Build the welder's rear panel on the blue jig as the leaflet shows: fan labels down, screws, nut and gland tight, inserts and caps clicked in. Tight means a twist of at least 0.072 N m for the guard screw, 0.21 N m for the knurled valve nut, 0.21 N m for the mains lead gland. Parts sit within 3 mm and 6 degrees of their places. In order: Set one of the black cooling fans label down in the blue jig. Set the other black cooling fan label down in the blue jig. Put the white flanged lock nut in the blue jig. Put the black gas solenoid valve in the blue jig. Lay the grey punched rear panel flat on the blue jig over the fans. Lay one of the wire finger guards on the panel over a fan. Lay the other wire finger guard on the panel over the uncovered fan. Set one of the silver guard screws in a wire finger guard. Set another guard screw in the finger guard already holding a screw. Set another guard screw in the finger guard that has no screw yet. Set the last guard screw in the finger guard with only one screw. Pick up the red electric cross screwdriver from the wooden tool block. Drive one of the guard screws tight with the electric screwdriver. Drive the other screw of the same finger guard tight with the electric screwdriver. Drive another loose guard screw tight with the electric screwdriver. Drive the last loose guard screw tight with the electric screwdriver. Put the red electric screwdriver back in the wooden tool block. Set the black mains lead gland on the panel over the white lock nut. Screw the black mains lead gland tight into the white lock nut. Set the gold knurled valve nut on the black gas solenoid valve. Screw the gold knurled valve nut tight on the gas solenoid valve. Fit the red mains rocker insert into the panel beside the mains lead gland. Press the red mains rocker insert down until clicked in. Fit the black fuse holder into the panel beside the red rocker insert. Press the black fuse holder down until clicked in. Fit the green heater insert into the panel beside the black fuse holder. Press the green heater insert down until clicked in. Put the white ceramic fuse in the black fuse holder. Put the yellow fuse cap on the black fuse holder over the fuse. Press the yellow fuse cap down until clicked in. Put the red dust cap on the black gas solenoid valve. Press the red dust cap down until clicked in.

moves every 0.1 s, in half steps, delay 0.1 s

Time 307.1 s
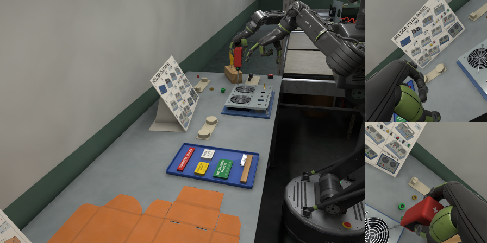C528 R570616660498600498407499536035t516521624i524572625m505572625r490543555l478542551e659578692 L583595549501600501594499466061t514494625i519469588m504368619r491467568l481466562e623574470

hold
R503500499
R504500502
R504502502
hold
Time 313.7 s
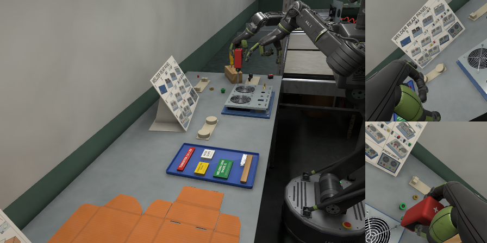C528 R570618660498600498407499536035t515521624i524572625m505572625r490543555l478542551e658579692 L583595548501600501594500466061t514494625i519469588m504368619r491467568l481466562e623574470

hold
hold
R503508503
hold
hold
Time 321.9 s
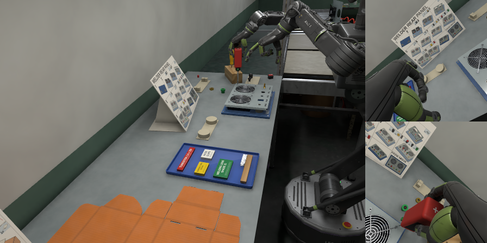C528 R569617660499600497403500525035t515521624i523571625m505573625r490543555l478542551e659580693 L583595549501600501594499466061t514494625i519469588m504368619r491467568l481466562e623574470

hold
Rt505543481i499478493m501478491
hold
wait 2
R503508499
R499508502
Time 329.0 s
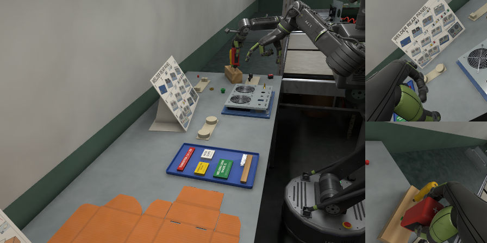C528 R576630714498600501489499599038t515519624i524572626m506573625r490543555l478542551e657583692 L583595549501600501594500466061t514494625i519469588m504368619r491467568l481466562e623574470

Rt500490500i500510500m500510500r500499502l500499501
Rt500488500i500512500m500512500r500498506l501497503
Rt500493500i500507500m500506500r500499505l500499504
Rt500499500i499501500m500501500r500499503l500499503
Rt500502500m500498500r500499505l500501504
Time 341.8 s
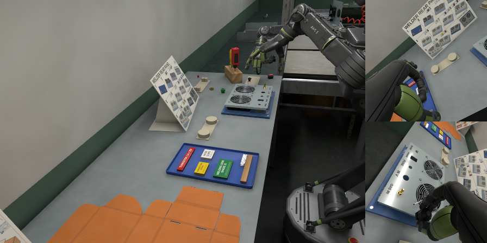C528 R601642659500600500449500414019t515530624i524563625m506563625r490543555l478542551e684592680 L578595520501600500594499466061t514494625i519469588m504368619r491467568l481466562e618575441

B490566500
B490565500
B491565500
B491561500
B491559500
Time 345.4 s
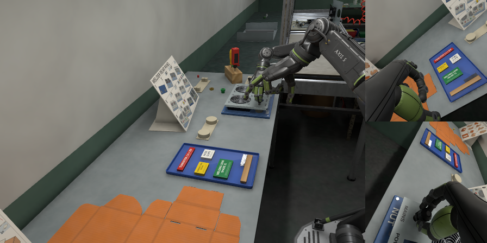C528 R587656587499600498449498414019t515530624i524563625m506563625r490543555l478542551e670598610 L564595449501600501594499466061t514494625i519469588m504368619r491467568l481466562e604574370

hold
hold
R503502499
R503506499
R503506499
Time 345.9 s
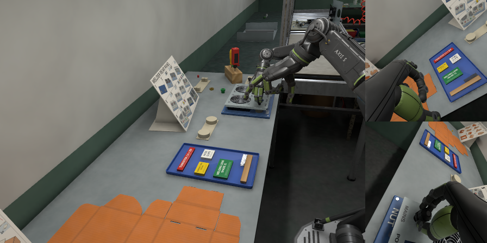C528 R587657587498600496449496414019t515530624i524563625m506563625r490543555l478542551e671599610 L564595449501600501594499466061t514494625i519469588m504368619r491467568l481466562e604574370

hold
hold
hold
hold
R501500498
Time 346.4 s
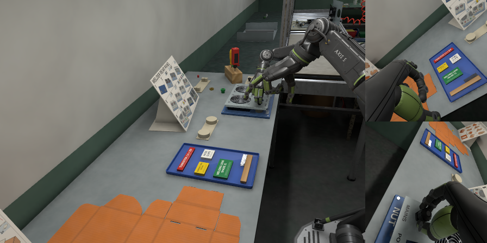C528 R587658587498600496449496414019t515530624i524563625m506563625r490543555l478542551e671599610 L564595449501600501594499466061t514494625i519469588m504368619r491467568l481466562e604574370

R501502498
hold
hold
R502502501
R504502500
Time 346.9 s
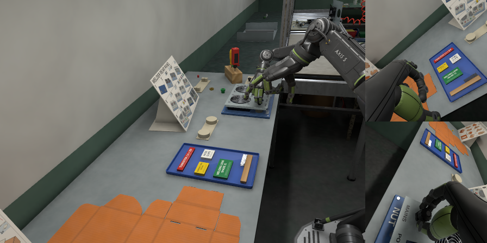C528 R587658587498600496449496414019t515529624i524563625m506563625r490543555l478542551e670599610 L564595449501600501594500466061t514494625i519469588m504368619r491467568l481466562e604574370

hold
hold
hold
R502502501
R502502501499500497500
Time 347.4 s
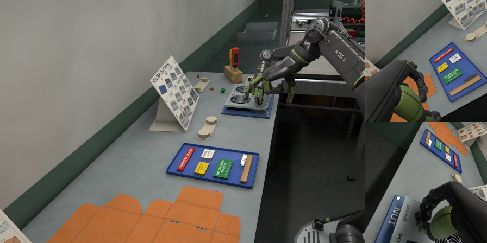C528 R587658587498600496449496414018t515529624i524563625m506563625r490543555l478542551e671599610 L564595449501600501594499466061t514494625i519469588m504368619r491467568l481466562e604574370

R502502501
R500502500500500500500
hold
hold
R503502499
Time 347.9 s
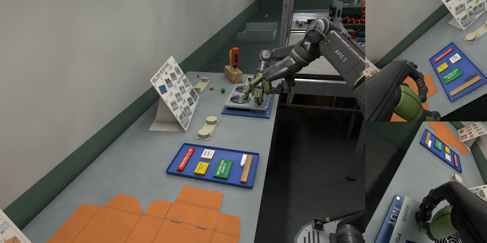C528 R587658587498600496449496414019t515529624i524563625m506563625r490543555l478542551e670599610 L564595449501600501594500466061t514494625i519469588m504368619r491467568l481466562e604574370

R503502497
hold
hold
R501502498
hold
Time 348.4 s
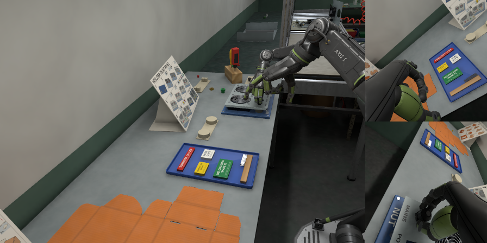C528 R587658587498600496449496414019t515529624i523563625m506563625r490543555l478542551e670599610 L564595449501600501594499466061t514494625i519469588m504368619r491467568l481466562e604574370

hold
hold
R500502500
hold
hold
hold
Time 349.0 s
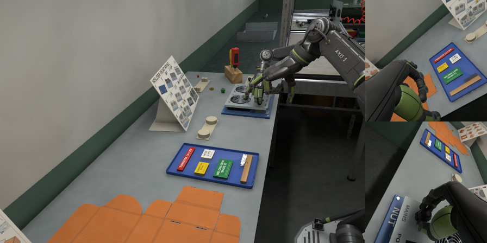C528 R587658587498600496449496414019t515529624i524563625m506563625r490543555l478542551e670599610 L564595449501600501594500466061t514494625i519469588m504368619r491467568l481466562e604574370

R501498498
R501494498
R503494499
R504494500
R505498498i498489496m500490496
hold
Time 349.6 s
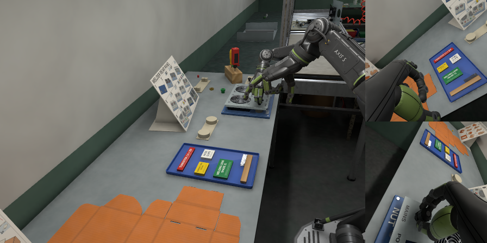C528 R587657587498600496449496414019t515529624i524563625m506563625r490543555l478542551e670599610 L563595449501600500594499466061t514494625i519469588m504368619r491467568l481466562e604574370

R503502499
R503504499
R503504499
hold
hold
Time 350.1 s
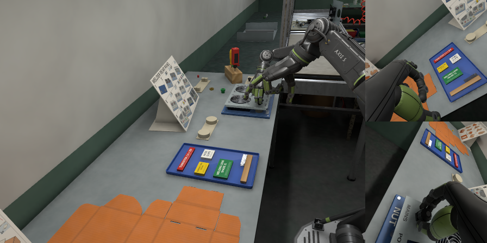C528 R587658587498600496449496414019t515529624i523563625m506563625r490543555l478542551e671600610 L564595449501600501594499466061t514494625i519469588m504368619r491467568l481466562e604574370

hold
R501498498
Re494496499
hold
hold
hold
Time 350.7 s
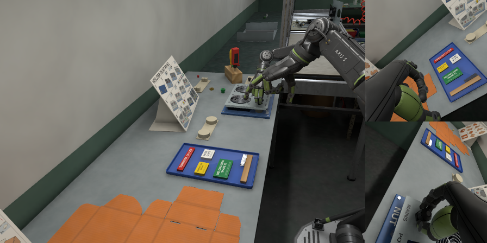C528 R587659587498600496449496414019t515529624i523563625m506563625r490543555l478542551e670599610 L564595449501600501594500466061t514494625i519469588m504368619r491467568l481466562e604574370

Rt501519494i499490497m500491496
R503500499t501518495
Rt501517495
R503498499500506500500i498491497
R503498499500532500500t501516495m499492496
R501498498500560500500
R503498499500572500500
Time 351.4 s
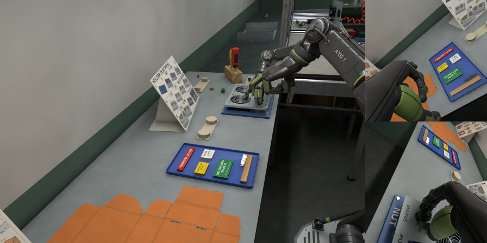C528 R587659587498600497440496420019t514529624i523563625m507563625r490543555l478542551e673599610 L563595449501600501594499466061t514494625i519469588m504368619r491467568l481466562e604574370

R503498499500572500500e541478508
R501498498500570500500t503515496
R501498498500566500500
R501498498499554502500
R501498498499530502500
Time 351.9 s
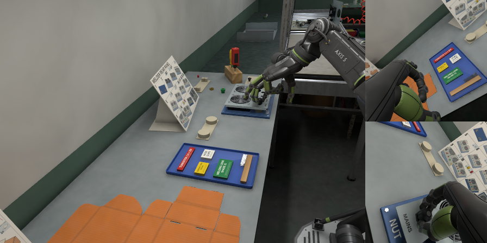C528 R587659587497600499404497471019t514529624i523563625m506564625r490543555l478542551e682594612 L564595449501600501594499466061t514494625i519469588m504368619r491467568l481466562e604574370

hold
hold
hold
hold
hold
hold
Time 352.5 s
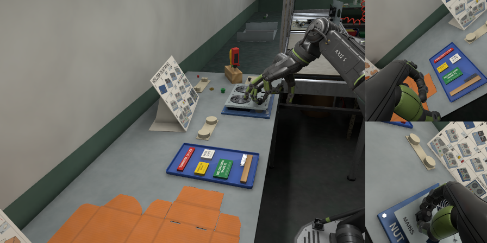C528 R587659587497600499401497484019t514529624i523563625m506564625r490543555l478542551e683594612 L564595449501600500594499466061t514494625i519469588m504368619r491467568l481466562e604574370

Rt504516496
hold
Rt503512497i499493498m500494498
Rt501504499i500498499m500498499
R500496500499500497500t500499500i500501500m500501500
R500496500501500494500t500497500i500503500m500503500
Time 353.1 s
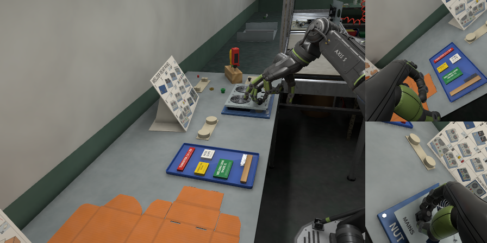C528 R587659587497600499401497484020t514529624i523563625m506564625r490543555l478542551e683594612 L564595449501600501594499466061t514494625i519469588m504368619r491467568l481466562e604574370

R500494500502496492500t500496500i500504500m500504500
R500496500500474496500
R500498500499448497500i500503500r500499501l500499501
R500498500500432500500m500502500
R502498501499424502500t501499500i500502500r500498506l501498505
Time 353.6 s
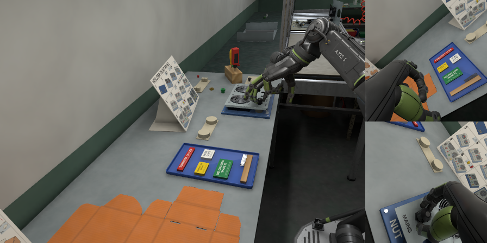C528 R587658587502600499406502465029t514524624i523568625m506568625r490543556l478541551e680594612 L564595449501600501594499466061t514494625i519469588m504368619r491467568l481466562e604574370

R503498499499420502500r500499504l501499504
R501498498499422502500r500499507e448508489
R502498496499444502500l501499503
R501496498500476500500r500499505
R503498499500494500500r500500502l501499503
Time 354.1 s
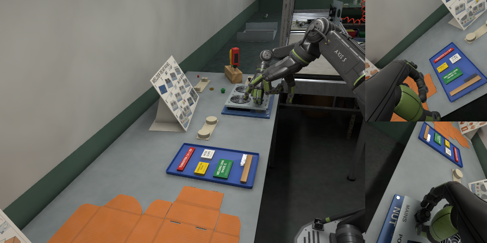C528 R587658587501600499447500415031t515524624i523570625m506570625r490541563l479539556e669597610 L563595449501600500594499466061t514494625i519469588m504368619r491467568l481466562e604575370

Rr500500501l500500502
hold
hold
hold
Rt500504500i500496500m500496500
hold
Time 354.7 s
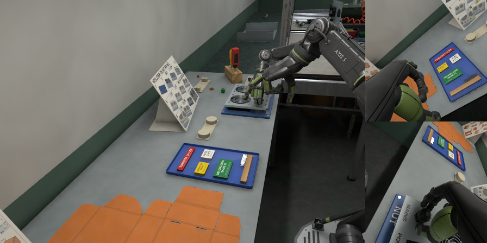C528 R587658587502600499449500414031t515524624i523570625m506570625r490540566l479539559e668597609 L564595449501600501594499466061t514494625i519469588m504368619r491467568l481466562e604575370

Rt500504500m500496500
Rt500499500i500496500m500496500
Rm500496500
Ri500496500m500496500
Rt500502500i500501500m501500500
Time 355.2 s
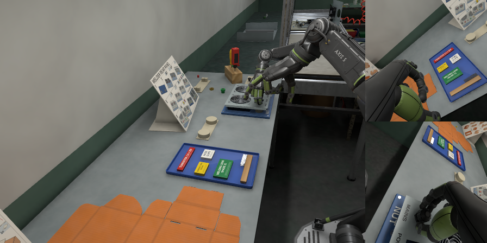C528 R587658587502600499449500414024t515525624i524564625m506563625r490540566l479539559e668597609 L564595449501600501594499466061t514494625i519469588m504368619r491467568l481466562e604575370

Rt501509498i500498499m500498498r500500499l500501499
Rt502515496i499495498m500495497r500500497l501500497
Rt501514496i499494498m499494497l501501497
Rt501513497i499494498m500493498r500500497
Rt501513497i499493498r500500497l501501498
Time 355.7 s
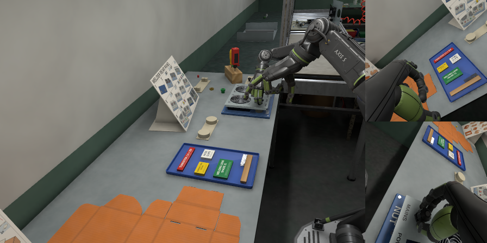C528 R587658587502600499449500414020t515528624i524564625m506563624r490540563l479539556e668597609 L564595449501600500594499466061t514494625i519469588m504368619r491467568l481466562e604575370

R501496498500512500500l500500498
R503496499503550499500t501514496r500500497l500500498
R503496499503582499500l500500498e555480514
R503496499500584500500t502515496r500501497l500501498
R503498499500574500500m499493497l500501498
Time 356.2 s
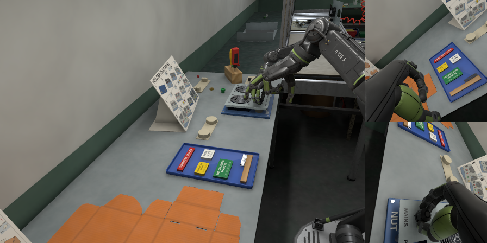C528 R587658587502600500419502441020t514528624i524563625m507563625r490540559l479540553e675595611 L564595449501600501594499466061t514494625i519469588m504368619r491467568l481466562e604574370

R503498499500570500500r500501498e519482502
R503496499500568500500
R503496499500566500500r500501499l500501499e504480500
R503498499502568501500
R503498499503574499500
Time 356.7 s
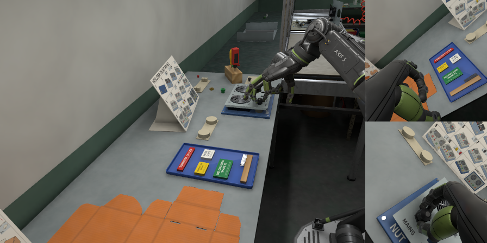C528 R587659587501600499400501500020t514528624i524563625m506563625r490542557l478541551e680591612 L563595449501600500594499466061t514494625i519469588m504368619r491467568l481466562e604574370

R503496499501582498500i499493498r500501499
R503498499500588500500
R503498499501598498500e426496484
R502498501501604498500
R502498501503608499500
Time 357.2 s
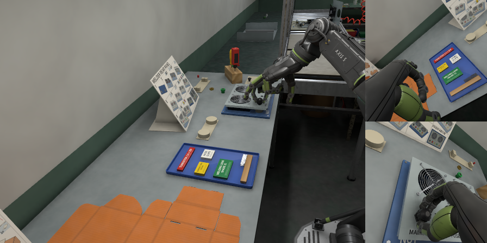C528 R587658588500600498431502572019t514528624i524563625m506563625r490543556l478542551e670591610 L564595449501600500594500466061t514494625i519469588m504368619r491467568l481466562e604574370

R502498501502608496500e407504464
R502498501502608496500
R502498501502606496500e421510457
R503500499502608496500e426504455 Le498502504
R503500499501592498500e443490461
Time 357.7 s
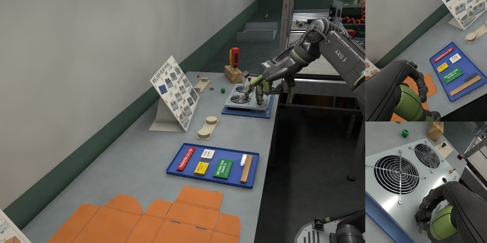C528 R587658587499600499521501598019t514528624i524563625m506562624r490543556l478542551e648592601 L563595449501600501594499466061t514494625i519469588m504368619r491467568l481466562e604574370

R502498501501550498500t504515496
hold
hold
hold
Rt503509498i499496499m500496499
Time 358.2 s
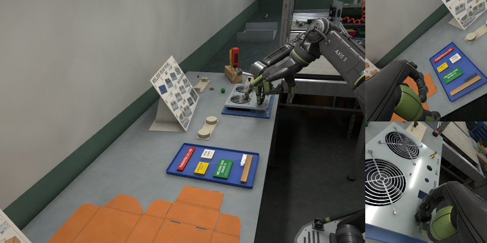C528 R587658587499600500551500586019t514528624i524563625m506562625r490543556l478542551e640591595 L564595449501600501594500466061t514494625i519469588m504368619r491467568l481466562e604574370

Rt500502500i500499500m500499500
Rt500498500i500502500m500502500e495490496
Rt500496500i500504500m500504500
Ri500504500m500504500
hold
Ri500502500m500503500r500498502l500499501
